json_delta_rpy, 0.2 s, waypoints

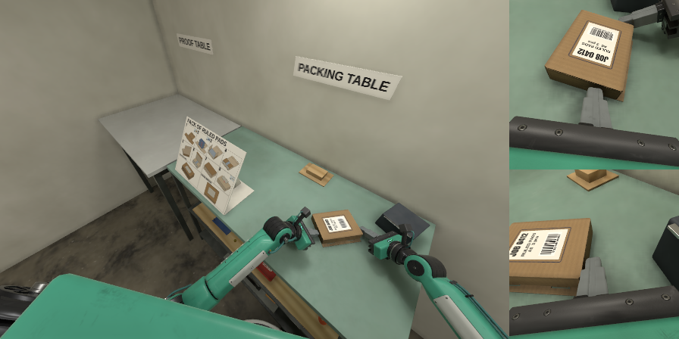R 563 -331 926, 75 44 -50, 51 -86 0, 0. L 512 -144 927, 41 -70 -58, -87 -50 -1, 0. Base. Camera 135 14 1592, 71 15 -69, 20 -98 0

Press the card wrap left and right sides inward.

{"right": {"position": {"x": -12.6, "y": -12.9, "z": 20.0}}, "left": {"position": {"x": -3.1, "y": 14.7, "z": 20.0}, "rotation": {"roll": -0.3, "pitch": 0.3, "yaw": -0.5}}, "base": {"forward": 0.4, "left": 0.5, "turn_left": 0.0}}
